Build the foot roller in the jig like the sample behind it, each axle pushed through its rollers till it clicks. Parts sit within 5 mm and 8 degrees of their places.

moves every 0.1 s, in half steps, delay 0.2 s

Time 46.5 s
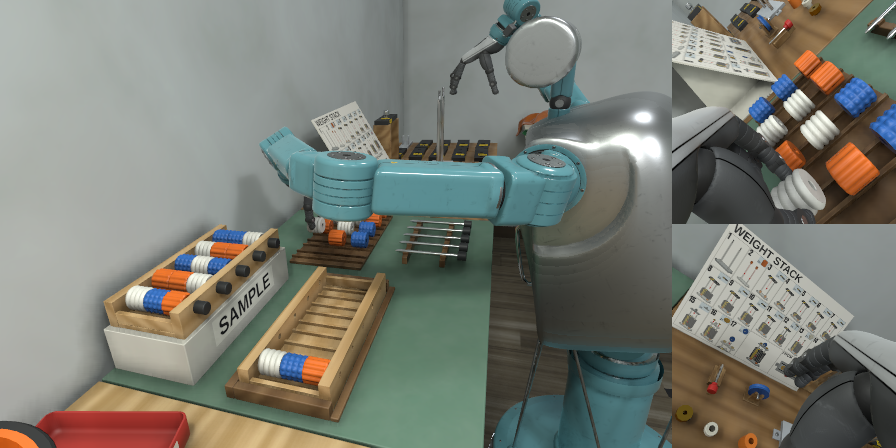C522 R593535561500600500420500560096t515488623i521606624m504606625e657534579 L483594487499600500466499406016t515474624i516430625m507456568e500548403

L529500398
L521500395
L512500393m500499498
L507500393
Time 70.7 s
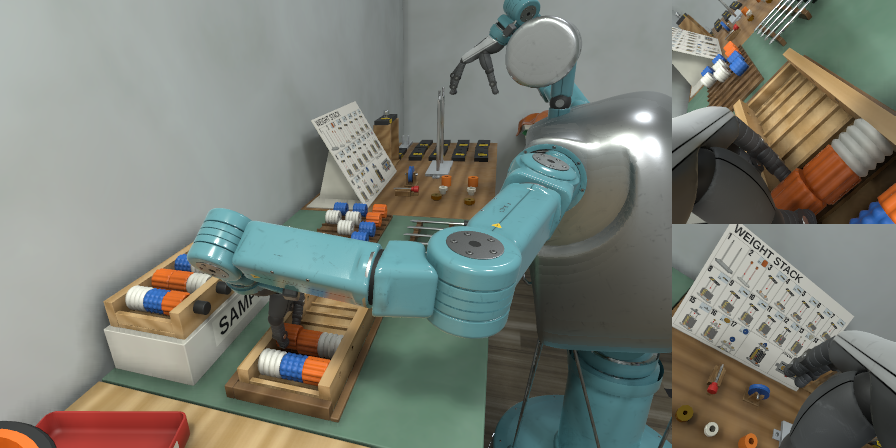C522 R593535561500600500420500560096t515488623i521606624m504606625e656535579 L475603391499600501466501406017t516475624i515431625m506455563e531561350

Lt501479494
hold
Lt500484496i502515496
Lt500495499i501505499
Lt500501500i500499500
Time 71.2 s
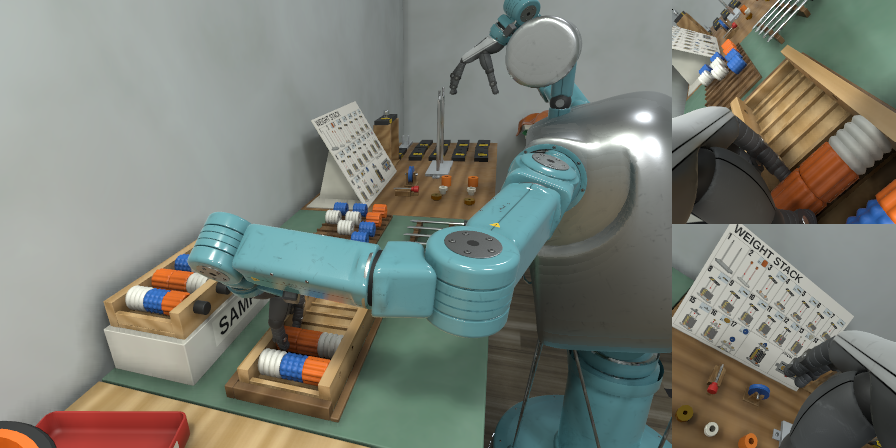C522 R593535561500600500420500560096t515488623i521606624m504606625e656535579 L475603391499600500466500406017t516475624i515431625m506455563e531561350

Li500499500
Lt501502500i500499500
Lt500502500i500498500
Lt500506500i500495500m500500502
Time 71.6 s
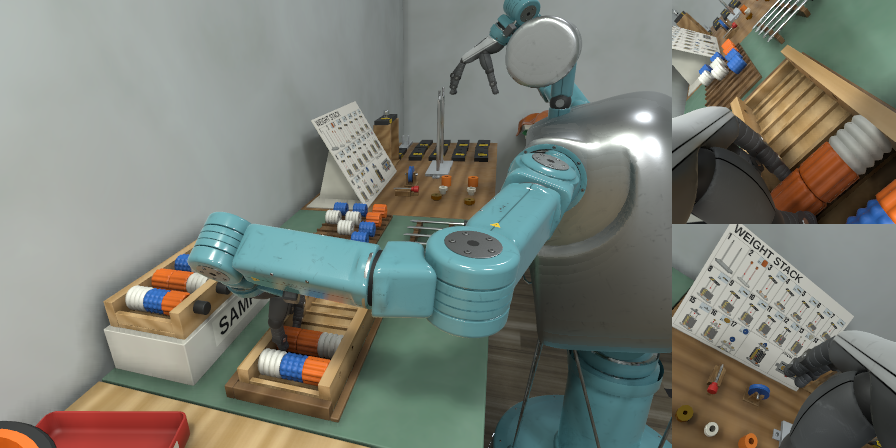C522 R593535561500600500420500560096t515488623i521606624m504606625e656535579 L475603391499600500466500406020t516477624i515429625m506455563e531561350

Li500495500m500501506
Lt499504500i500497500
Lm500500506
L500496500m500500506
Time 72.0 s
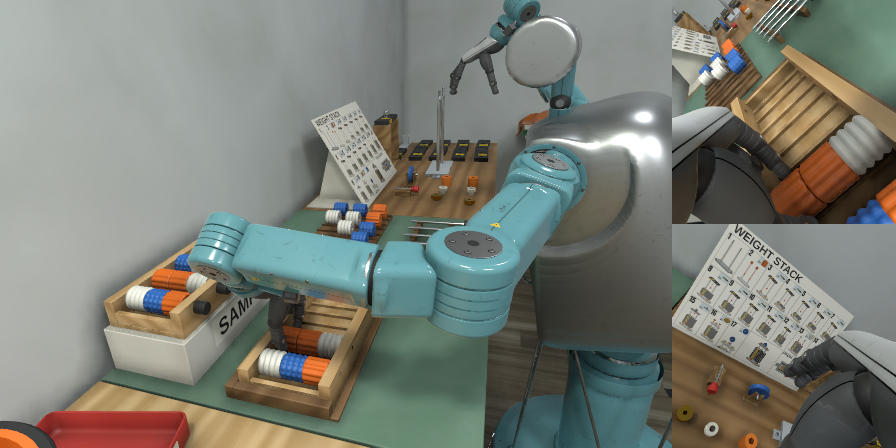C522 R593535561500600500420500560096t515488623i521606624m504606625e656535579 L475603391499600500466500406027t516482624i515424625m506456565e531561350

L500478500m500500505
L502458504
L513454534
L524462568m500500501
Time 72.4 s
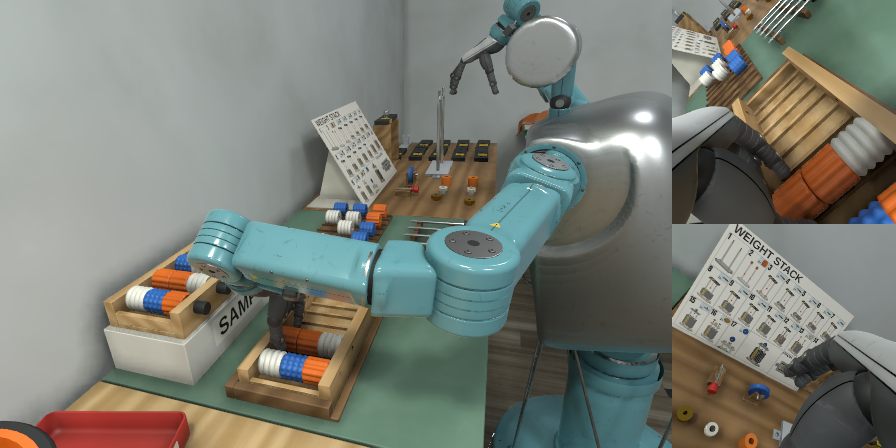C522 R593535561500600500420500560096t515488623i521606624m504606625e656535579 L475602391499600500466500406028t515483624i515423625m506456573e531560350

L532478592
L537494602
L537500605
L537500605
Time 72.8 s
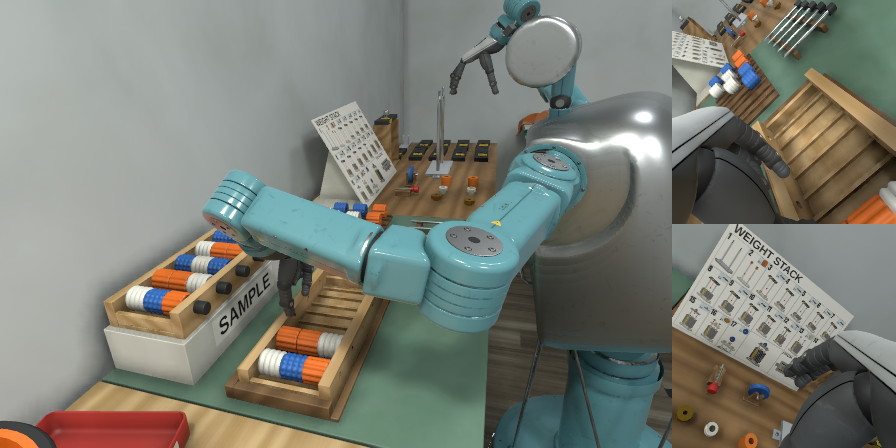C522 R593535561500600500420500560096t515488623i521606624m504606625e656535579 L479594401499600500466500406028t515483624i515423625m506456574e530559351

L537500605
L539502606501500498500
L537502608
L537500605
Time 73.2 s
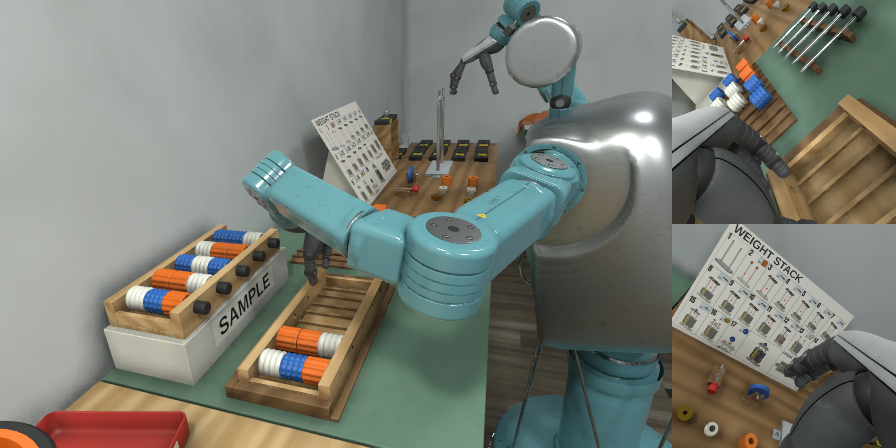C522 R593535561500600500420500560096t515488623i521606624m504606625e656535579 L488594426499600500466499406028t515483624i515423625m506456574e525557355

L537500605e457478550
L537502605e455472559
L537500605e456474567
L535500603e458476574
